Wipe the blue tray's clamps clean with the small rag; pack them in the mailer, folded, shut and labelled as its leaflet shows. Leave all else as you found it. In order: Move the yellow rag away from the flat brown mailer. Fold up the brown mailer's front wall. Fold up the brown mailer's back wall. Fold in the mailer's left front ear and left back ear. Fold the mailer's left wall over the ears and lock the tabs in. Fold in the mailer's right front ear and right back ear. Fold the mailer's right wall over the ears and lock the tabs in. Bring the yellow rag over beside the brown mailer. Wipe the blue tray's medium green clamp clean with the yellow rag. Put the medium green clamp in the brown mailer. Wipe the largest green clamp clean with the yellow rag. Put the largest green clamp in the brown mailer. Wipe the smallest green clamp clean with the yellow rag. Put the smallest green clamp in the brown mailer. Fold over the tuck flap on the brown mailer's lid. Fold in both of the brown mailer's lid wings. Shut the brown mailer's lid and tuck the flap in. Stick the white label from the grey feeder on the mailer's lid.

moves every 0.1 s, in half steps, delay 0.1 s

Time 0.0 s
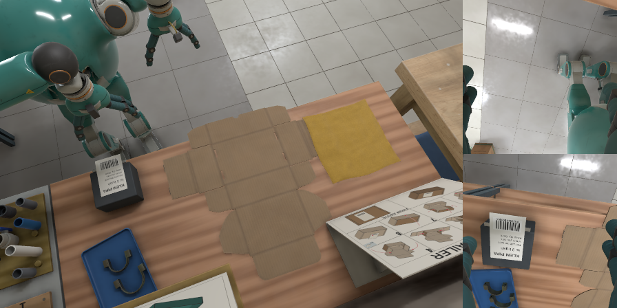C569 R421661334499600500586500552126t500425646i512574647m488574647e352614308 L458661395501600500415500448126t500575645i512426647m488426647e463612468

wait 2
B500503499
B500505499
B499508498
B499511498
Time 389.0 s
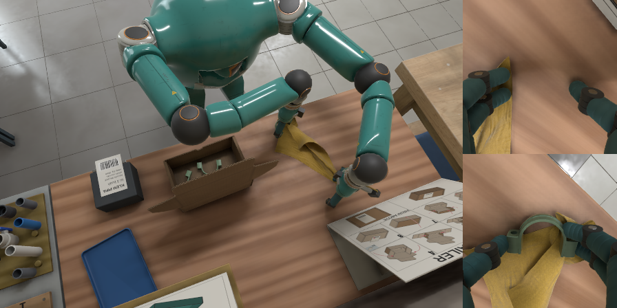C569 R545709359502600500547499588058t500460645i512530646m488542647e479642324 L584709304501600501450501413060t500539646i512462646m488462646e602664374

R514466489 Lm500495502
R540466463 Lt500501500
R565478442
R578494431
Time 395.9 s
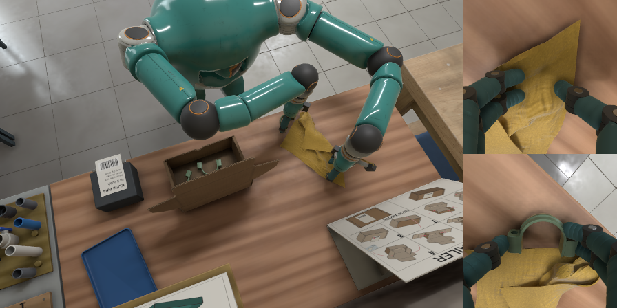C569 R549707364501600500544500590058t500461645i512530646m488542647e484642328 L584709321500600499450500413029t500523645i512477646m488477646e614664389

R504474494501486502500 L510516457
R505476493500484500500 L510516462
R505482493500482500500 L507518470t500503501
R507490488500478500500 L505518482
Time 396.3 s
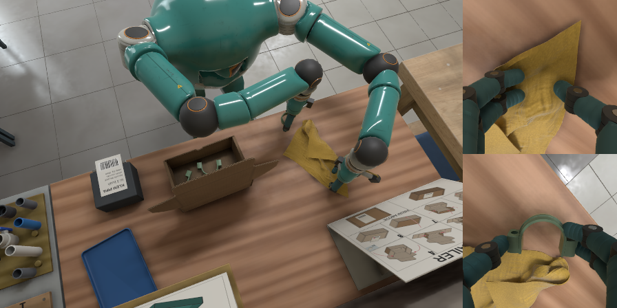C569 R549702363500600500533500594058t500461645i512530646m488542647e483639328 L586708313500600500450500413029t500523645i512477646m488477646e610664383

R511498481500472500500 L503518492
R512502479501470502500 L502520495t500504501
R513502480501470502500
R513500480500470500500
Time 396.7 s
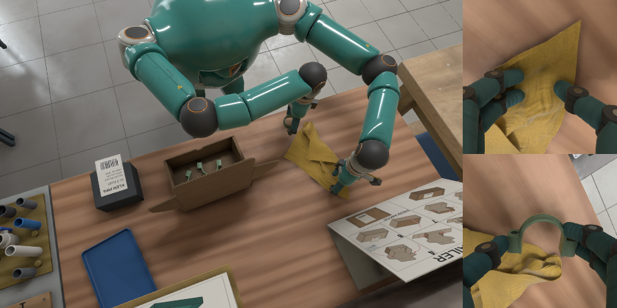C569 R551701359499600501513499599058t500461645i512530646m488542647e484640328 L586708312500600499450500413029t500523645i512477646m488477646e609664382

R512500479499470498500 L503522496t500504501
R512502479498470501500
R512502479498470501500 L501524497
R512502479500470500500 Li500500502
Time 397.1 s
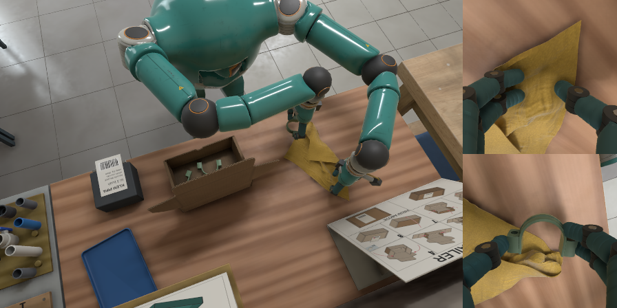C569 R553701355499600500490500599058t500461645i512530646m488542647e484641328 L586708311500600499450500413030t500524645i512477646m488477646e608664381

R512502479500472500500 Lt500504502
R513502480500472500500 L501526497
R515502480500470500500
R514502478500470500500 L503528496m500500501
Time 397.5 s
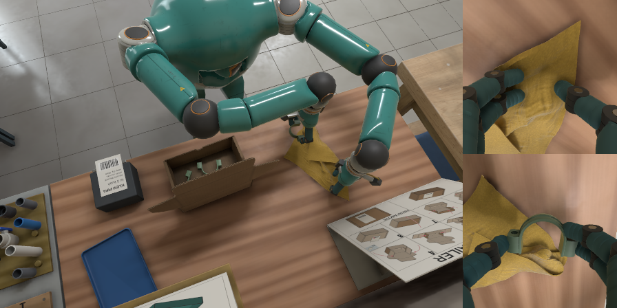C569 R556701351500600500468500595058t500461645i512530646m488542647e485643328 L586708311500600499450499413030t500523645i512477646m488477646e608664381

R512502479500470500500 L503528496503500501500
R512500479500470500500 L503530496t500505502
R512500479500470500500 Lt500505501
R512502479500472500500 Li500501501
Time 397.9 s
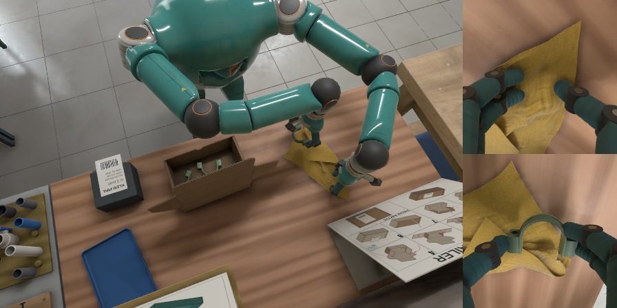C569 R558701347500600500447500585058t500461645i512530646m488542647e486644329 L586708311501600500450500413030t500523646i512477647m488477647e608664381

R511502481501476502500 Lt500506501
R508502489501486502500 L503532496
hold
R503502496
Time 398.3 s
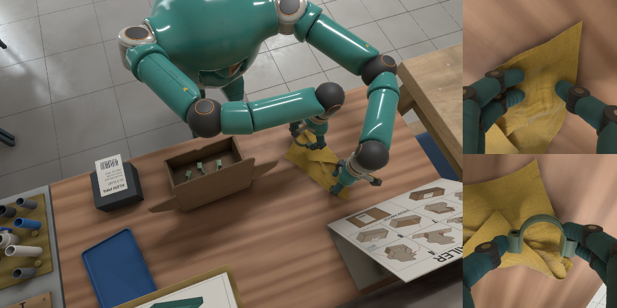C569 R559701345499600500435499576058t500461645i512530646m488542647e487644330 L586708311501600500451500413030t500524645i512477646m488477647e608664381

hold
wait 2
R513508476502494499500
R522516454501488497500 Lt500505502
R526532449
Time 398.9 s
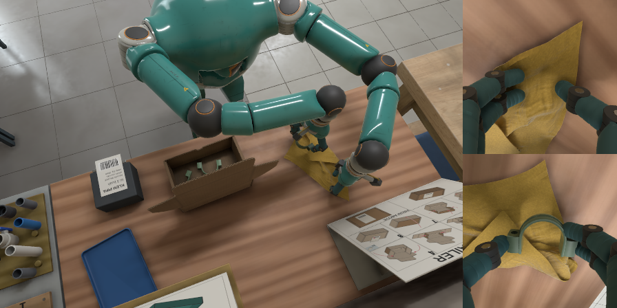C569 R561702342500600500433500574058t500461645i512530646m488542647e487645330 L586708311501600500451500413030t500524645i512477646m488477647e608664381

R523542456
R514538473
R503526492
R486512518 Lm500499500
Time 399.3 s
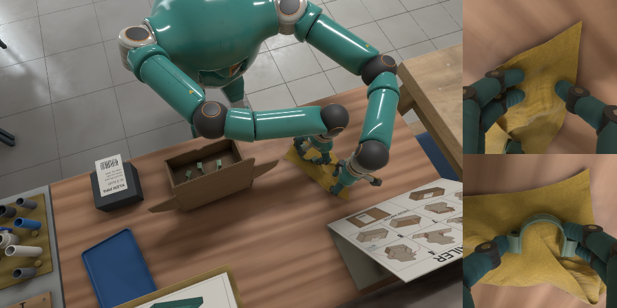C569 R564709335500600500432500573058t500461645i512530646m488542647e490650331 L586708311500600500450500413030t500524645i512477647m488477647e608664381

R472506538
R460506551
R455506558
R453506559
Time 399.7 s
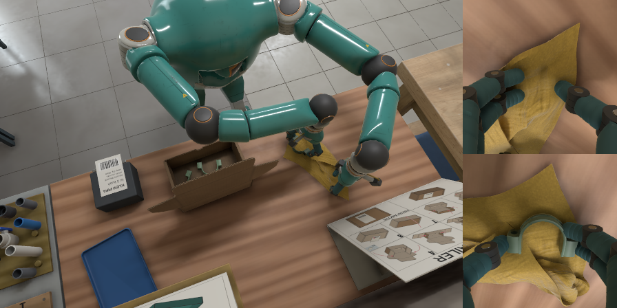C569 R558709344501600500432501573058t500461645i512529646m488542647e485649328 L586708311501600499450500413030t500524645i512477646m488477646e608664381

R459502553
R478486528
R505466496
R531466458 Lt500506502m500500501
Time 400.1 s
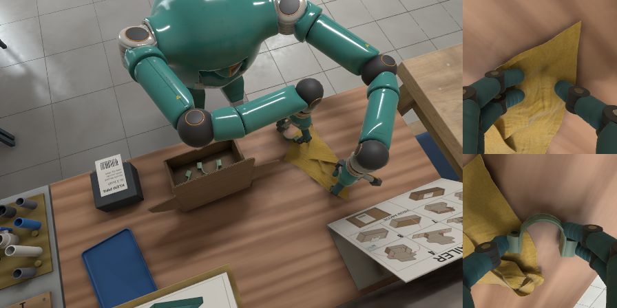C569 R551707352501600500432501573058t500461645i512530646m488542647e481648325 L586708311501600499450500413030t500524645i512477646m488477646e608664381

R550480433
R560510422
R560534422
R538538450
